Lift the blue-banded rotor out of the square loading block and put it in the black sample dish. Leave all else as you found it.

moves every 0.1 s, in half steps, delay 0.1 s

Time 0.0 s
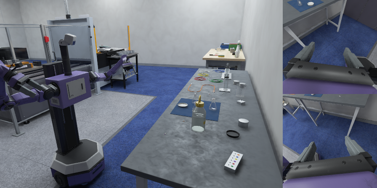C519 R360576485574565514515504401094e282601521 L469601692527556422404513476094e394623762

hold
B502500500
B507500499
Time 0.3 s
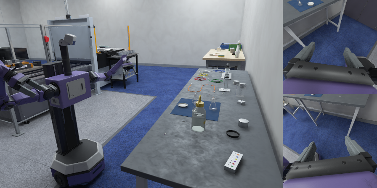C519 R360575485574565514515504401094e282601521 L469601692527556422404513476094e395623762

B515500499
B523500498
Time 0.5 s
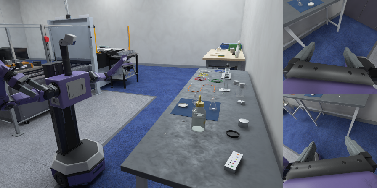C519 R361575485574565514515504401094e283601520 L470601691527556422404513476094e395623761

B531500498
B538500497
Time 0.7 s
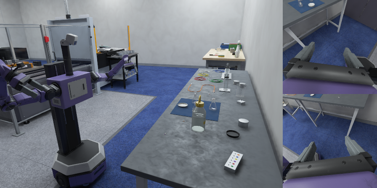C519 R367575481574565514515504401094e289601517 L476601687527556422404513476094e402623757

B545500496
B551500495
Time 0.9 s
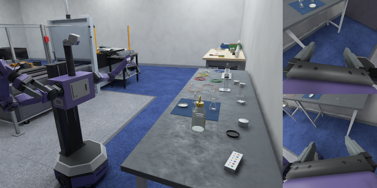C519 R371575478575565514515504401094e292601515 L481601684527556422404513477094e406623755

B557500495
B563500494
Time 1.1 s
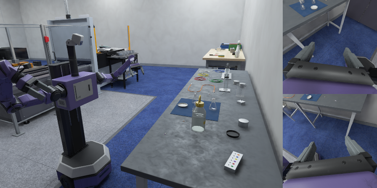C519 R380575473575565513514504401094e300601510 L491601678526556422404513477094e415623750

B568499494
B571499493
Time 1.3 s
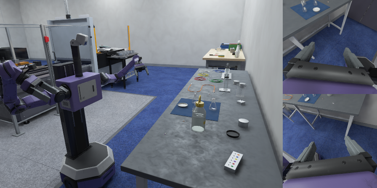C519 R389575466575565513513504401094e310601505 L502601670526556421403513478094e426623744

B574500495
B577500496
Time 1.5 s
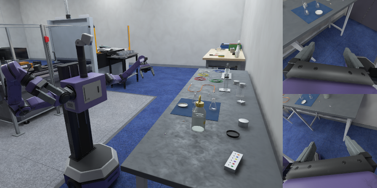C519 R403576457575565512512504401094e326601494 L518601659525556421403513479094e446623732

B579500494
B579499492
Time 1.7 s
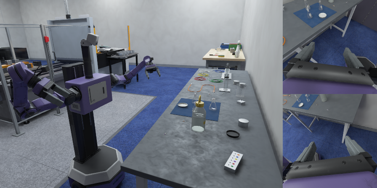C519 R413575451575565512512504401094e333601491 L528601653524556421403513480094e453623728

B579499493
B578499494
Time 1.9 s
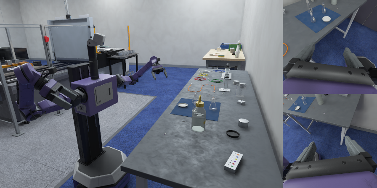C519 R427576440575565511510504401094e351601479 L546601640523556421403513481094e475623714

B576500495
B574500495
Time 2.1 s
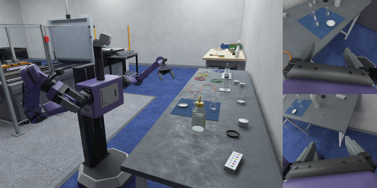C519 R436576434575565510510504401094e357601475 L556601633523556421403513482094e482623710

B571499494
B567499493
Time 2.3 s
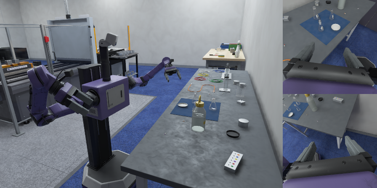C519 R448576426575565510509504401094e369601468 L569601625522556420402513482094e495623701

B561500495
B556500498
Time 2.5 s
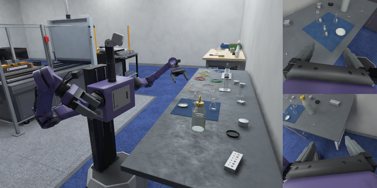C519 R457576418575565509508504400094e379601461 L580601616521556420402513483094e508623693

B550500497
B544500496
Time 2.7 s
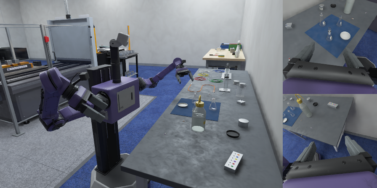C519 R465576412575565509508504400094e388601455 L589601610521556420402513484094e518623687

B537500497
B530500497
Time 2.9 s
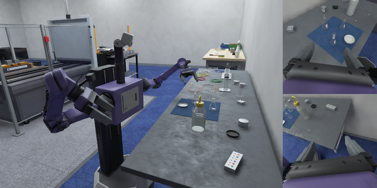C519 R472576407575565508507504400094e395601450 L597601604521556420402513484094e526623681

B522500497
B514500499
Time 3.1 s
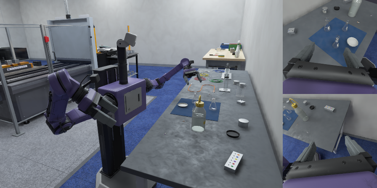C519 R476576404575565508507504400094e400601447 L601601600520557420402513484094e532623677

hold
hold
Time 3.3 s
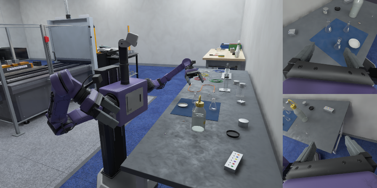C519 R478576403575565508507504400094e402601445 L604601599520557420402513485094e535623675

hold
hold
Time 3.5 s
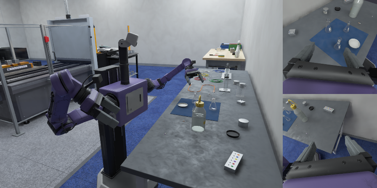C519 R477575403575565508507504400094e403601445 L603601599520556420402513485094e535623675

hold
L524502492499494501497
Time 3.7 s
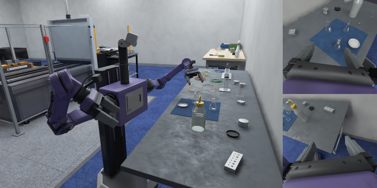C519 R477576403575565508507504400094e402601445 L603601599520556420402513485094e535623675

L546504486499486501494
L581508475497476503500
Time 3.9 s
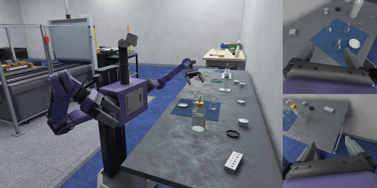C519 R477575403575565508507504400094e402601445 L606601598522556420402513482094e536622675

L606512466496468504500
L626516459496460504500
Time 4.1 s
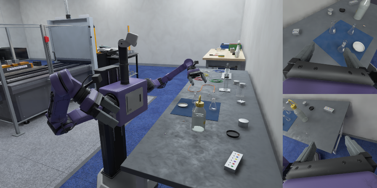C519 R477575403575565508507504400094e402601445 L611602597526556421403512477088e538621675

L636518458494456503494
L642522458494454503500
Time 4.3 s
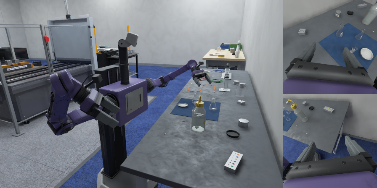C519 R477576403575565508507504400094e402601445 L622603593533556424406510466082e541617673

L644524457493454504497
L644526457493452504500
